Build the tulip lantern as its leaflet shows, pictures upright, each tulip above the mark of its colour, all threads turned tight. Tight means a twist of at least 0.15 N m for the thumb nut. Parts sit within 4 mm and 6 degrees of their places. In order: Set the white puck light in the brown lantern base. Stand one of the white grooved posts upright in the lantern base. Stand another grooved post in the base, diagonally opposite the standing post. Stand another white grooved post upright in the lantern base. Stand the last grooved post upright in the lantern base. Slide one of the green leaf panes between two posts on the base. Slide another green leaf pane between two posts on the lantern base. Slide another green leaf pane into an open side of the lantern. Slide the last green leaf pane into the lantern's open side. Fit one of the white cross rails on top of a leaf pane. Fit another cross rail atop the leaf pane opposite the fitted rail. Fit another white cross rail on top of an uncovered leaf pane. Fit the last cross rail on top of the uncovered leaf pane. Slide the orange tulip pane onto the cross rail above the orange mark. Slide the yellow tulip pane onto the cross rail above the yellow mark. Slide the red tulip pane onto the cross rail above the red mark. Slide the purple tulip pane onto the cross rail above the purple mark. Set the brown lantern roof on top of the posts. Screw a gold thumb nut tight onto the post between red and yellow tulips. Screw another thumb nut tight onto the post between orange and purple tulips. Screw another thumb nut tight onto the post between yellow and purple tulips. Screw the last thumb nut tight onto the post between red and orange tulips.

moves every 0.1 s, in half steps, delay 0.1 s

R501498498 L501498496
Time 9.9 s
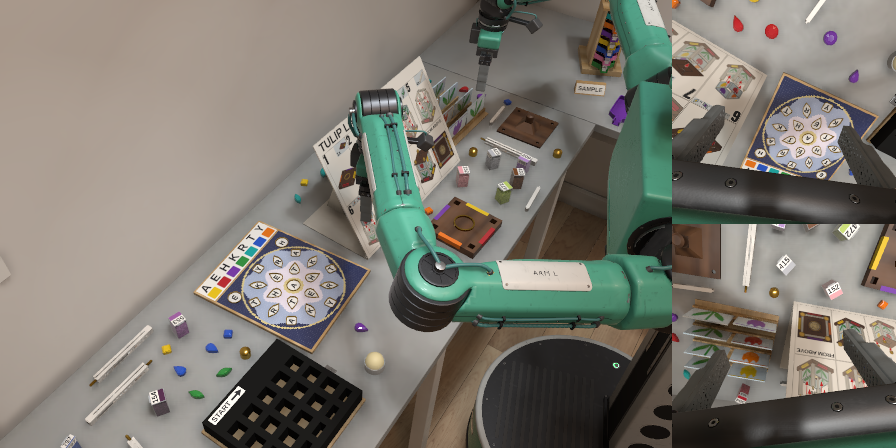C547 R586730587499600500472499404110e667689629 L518736491500600500473500404110e533692399

L501496488
L503494474
L501510449
L499538423500500500460
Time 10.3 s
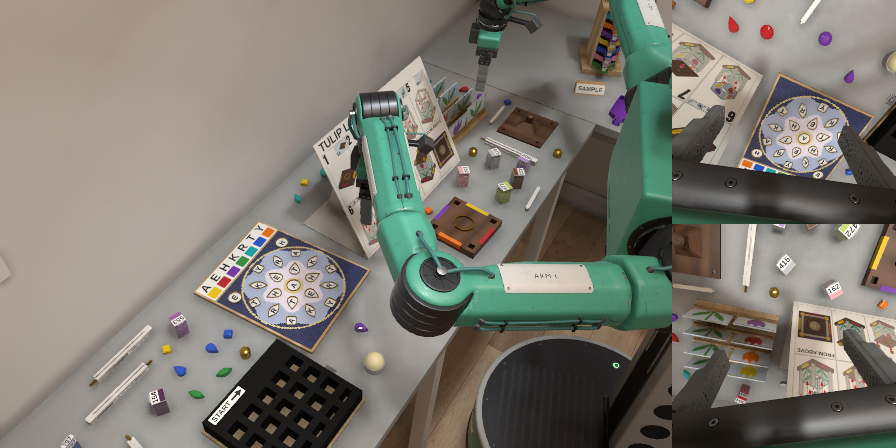C547 R586730588499600499472499404110e667689629 L518737485500600500473500404110e534693393

L499562409500500500460
L501576403500500500460e521540410
R503498497 L501580403500500500473e528536410
L501580403
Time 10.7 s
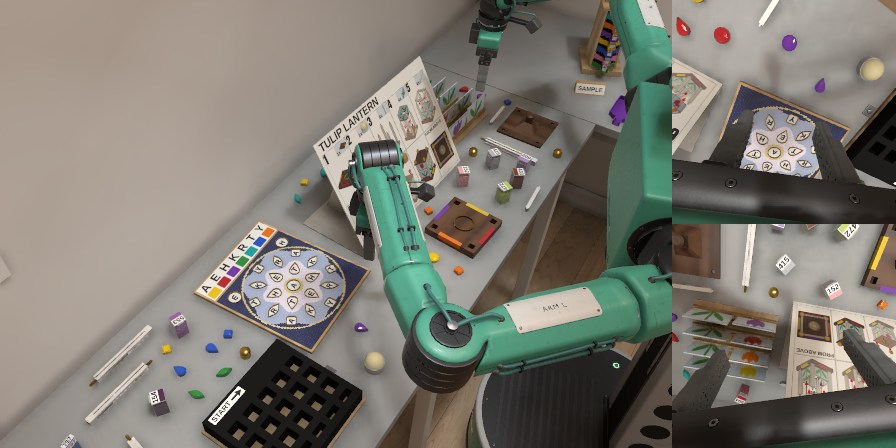C547 R586730587499600499472499404110e667689629 L517752465500600500473500404049e538701374

L501580403
L501578401
L501570401
L501558403500502500500
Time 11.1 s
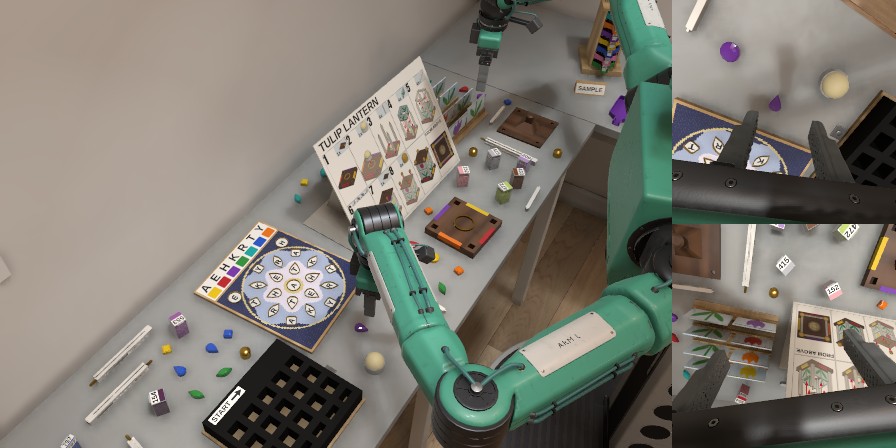C547 R586730587499600499472499404110e667689629 L517770444500600500473500404049e548709355

L500540419e542512443
L500522444e528500464
L499508471
hold
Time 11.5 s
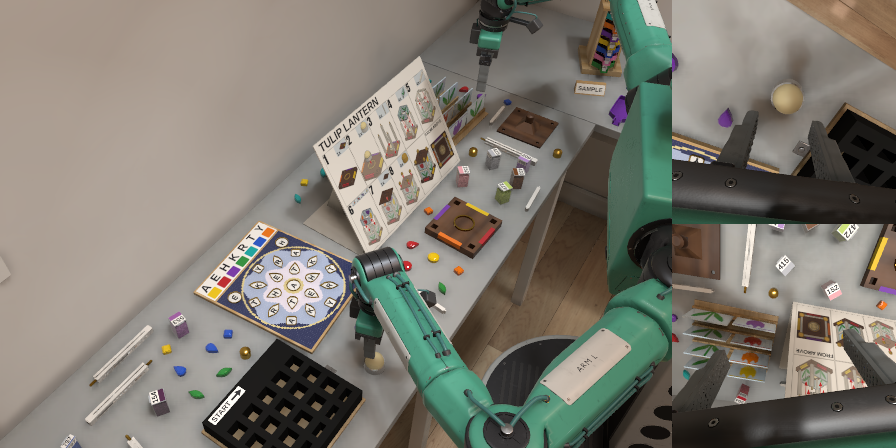C547 R586730587499600500472499404110e667689629 L516776431500600500472500404049e555711346

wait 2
L502498499
hold
L502498499
L504496499
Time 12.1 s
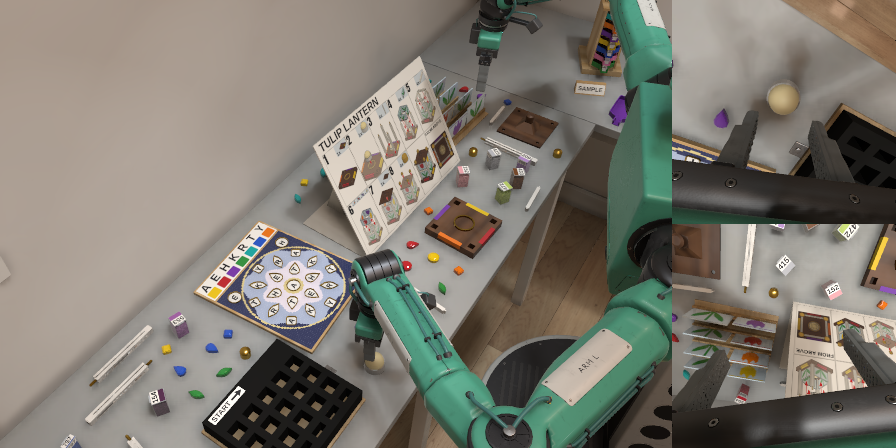C547 R586730587499600500472499404110e667689629 L517776431500600500472500404049e555711346

hold
L502498499
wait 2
L504518499
L506540500
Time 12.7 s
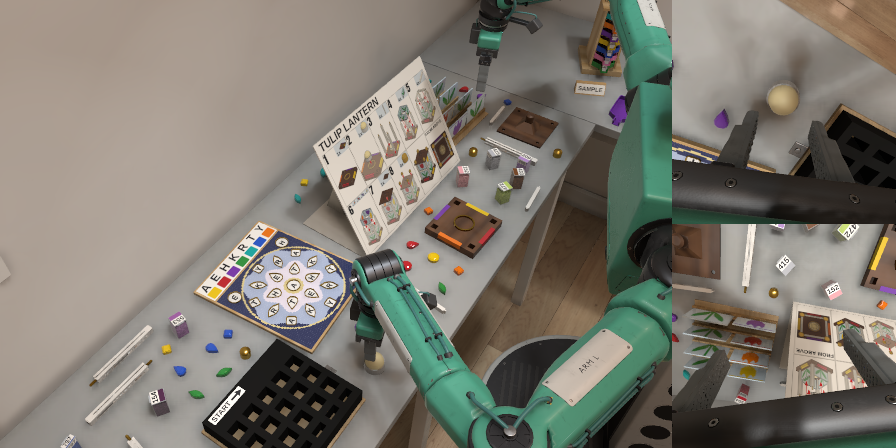C547 R586730587499600500472499404110e667689629 L517776431500600500472500404049e555711346

L506556500
L504560499
L502548499
L502532499
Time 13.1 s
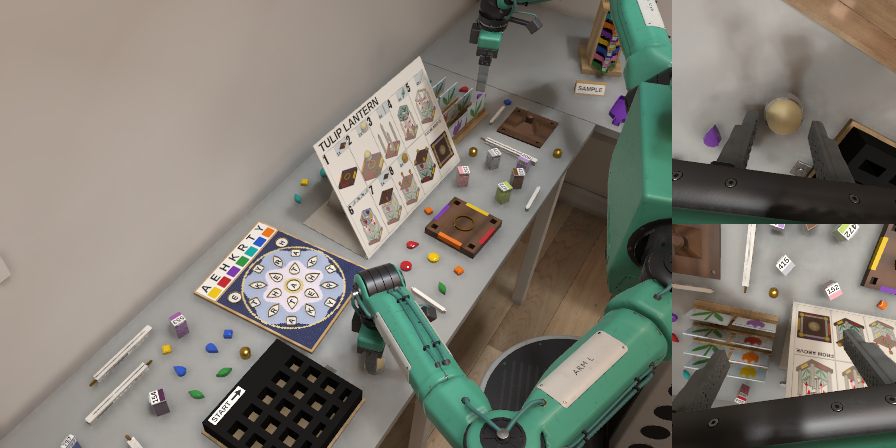C547 R586730587499600500472499404110e667689629 L518788431500600500472500404049e555716347

L502518499
L501506498
hold
hold
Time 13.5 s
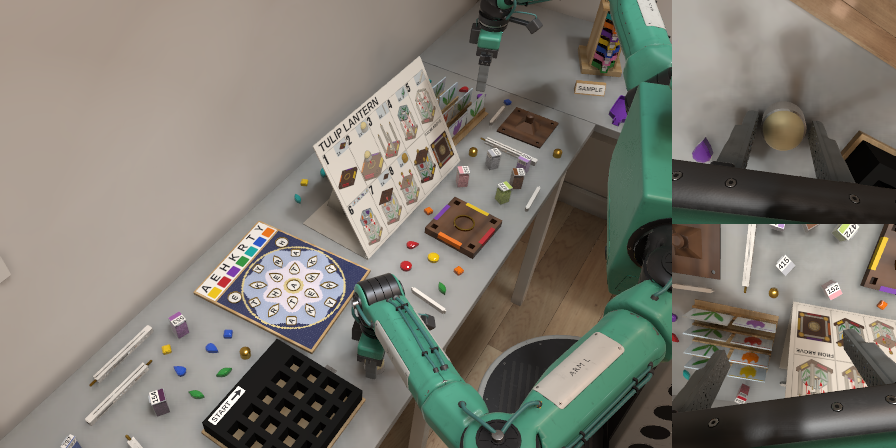C547 R586730587499600500472499404110e667689629 L517792431500600500472500404049e555717347

L502500501500500500460
L502500501500500500460
L502498499500500500460
L502498499500500500490
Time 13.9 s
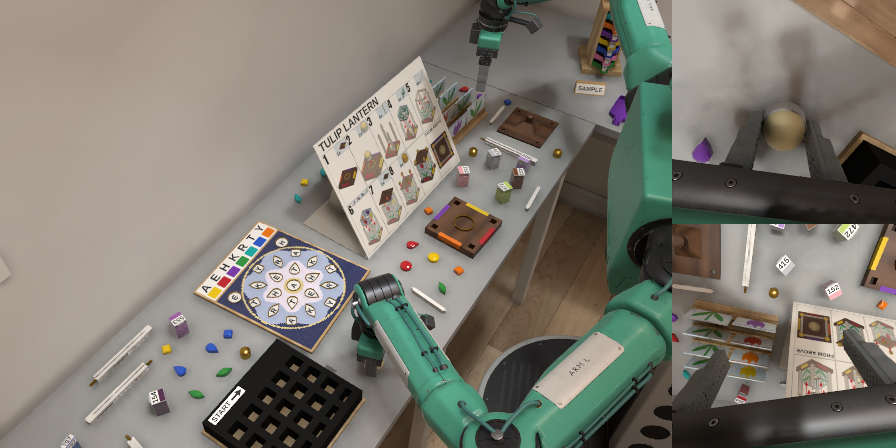C547 R586730587499600500472499404110e667689629 L518792431500600500472500404040e554717347

L502498499500500500490
L502498499500500500490
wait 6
L500482500
L502462501
L506432508e499472498
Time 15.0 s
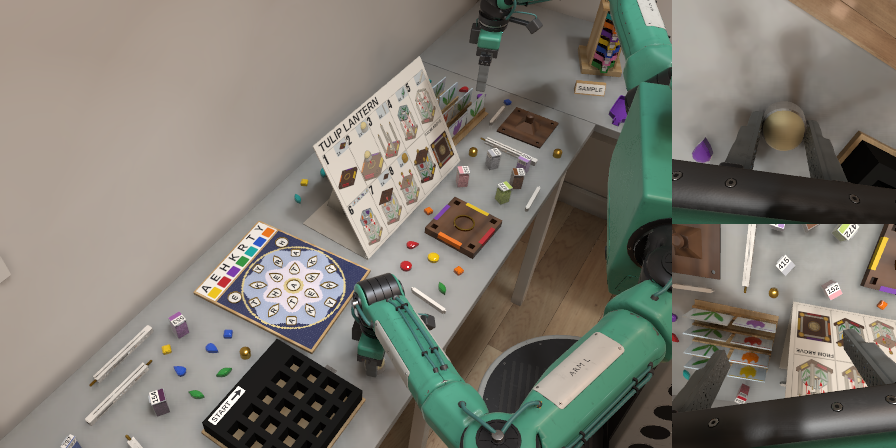C547 R586730587499600500472499404110e667689629 L518790431500600500472500404040e555716346

L512408518500498500500e492460506
L528404544500496500500
L543418573
L556440593500498500500
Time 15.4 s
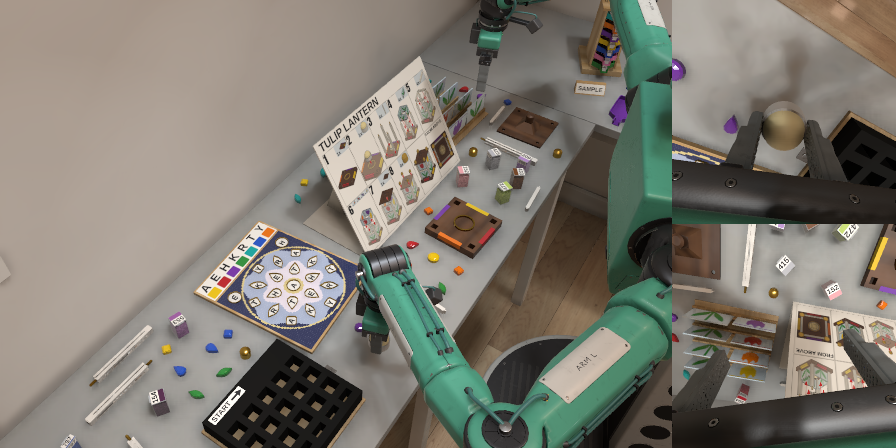C547 R586730587499600500472499404110e667689629 L522771437500600500474500403040e551709351

L562460603500496500500
L565478606501496498500e448490588
L567488606501496498500e449490598
L567496606500496500500e453494608
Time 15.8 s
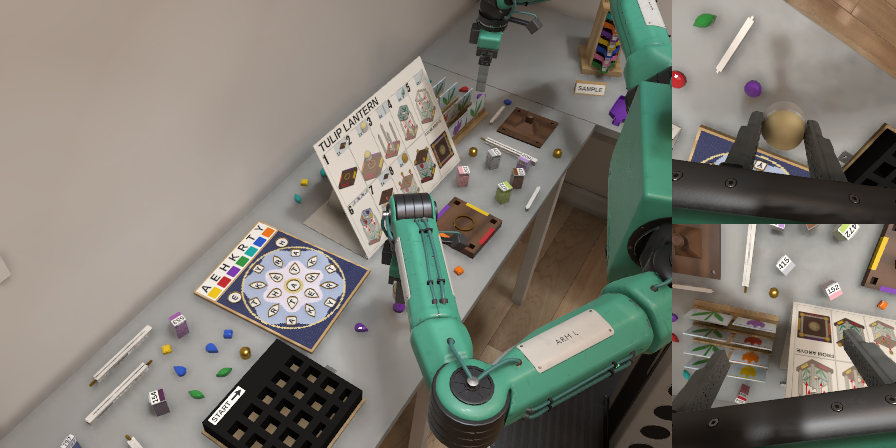C547 R586730587499600500472499404110e667689629 L535764460500600499476500403040e540706370

L565500606502496501500
L565506606502496501500
L565512606502494501500
L565518606e482512625
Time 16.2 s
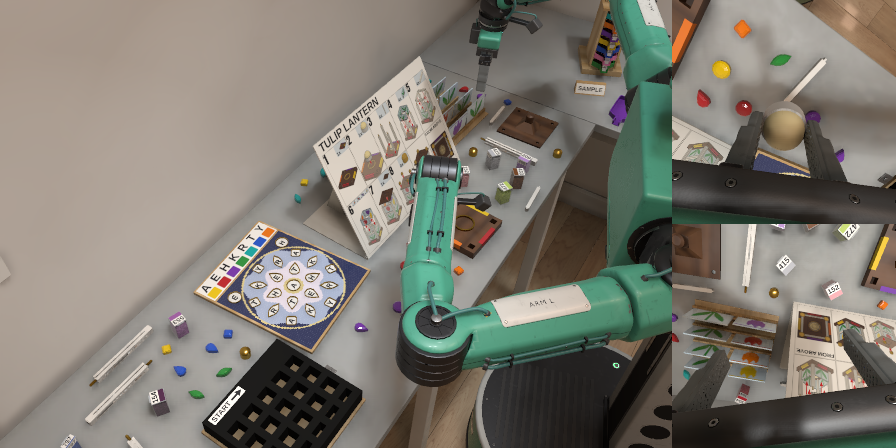C547 R586730587499600500472499404110e667689629 L550765484500600499480499402040e532707396

L566520604502496499500e491512622
L564526602502496499500e500518620
L563532599502496501500e508520620
L559538592
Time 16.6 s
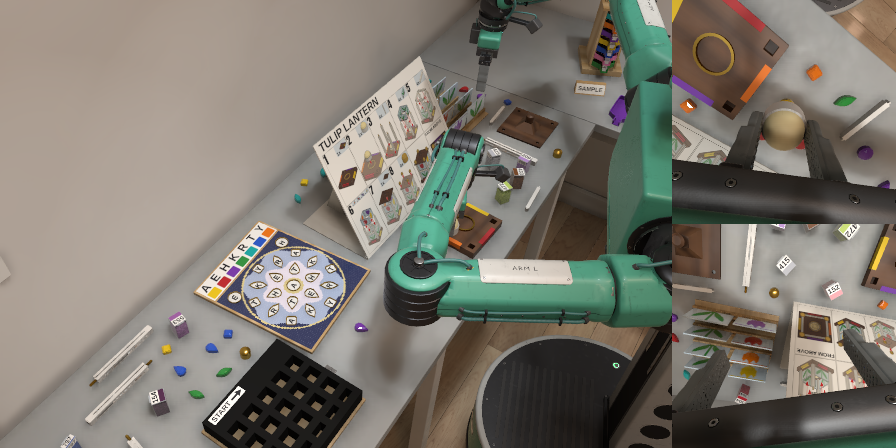C547 R586730587499600500472499404110e667689629 L562769504501600500483500402040e531709416

L550542579502498501500
L534538552
L518528527
L508514508
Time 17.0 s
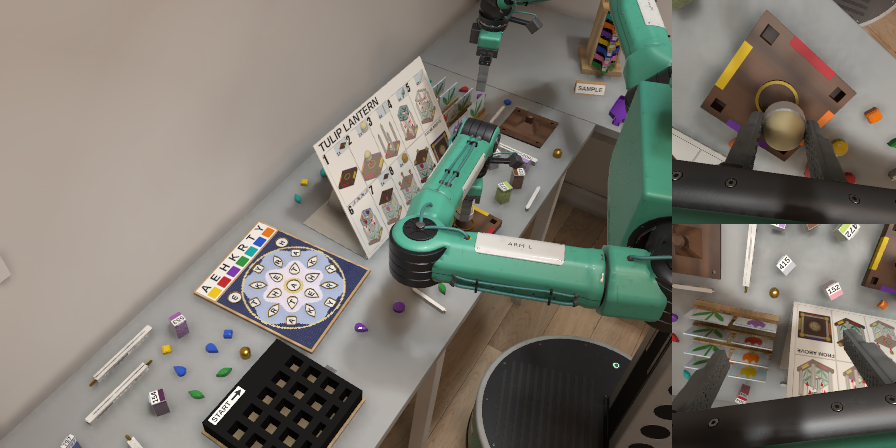C547 R586730587499600499472499404110e667689629 L573779522500600500485500401040e535716438

L502504501
hold
hold
hold
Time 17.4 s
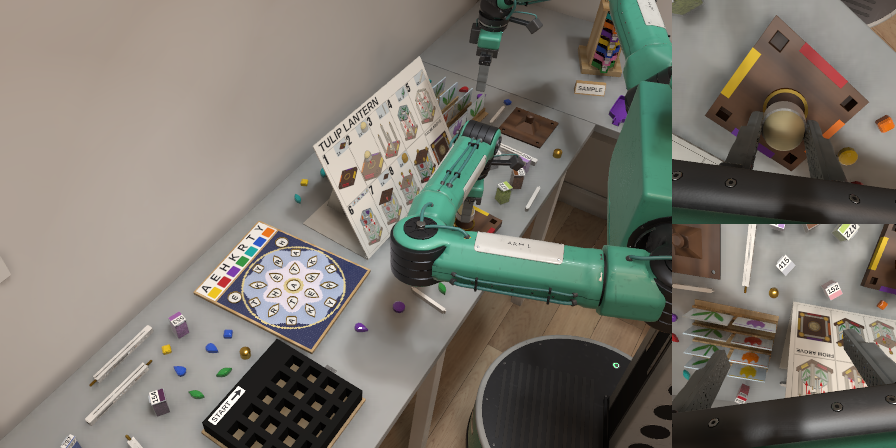C547 R586730587499600499472499404110e667689629 L574780523500600500484500401040e535717438

hold
hold
L499496496
hold
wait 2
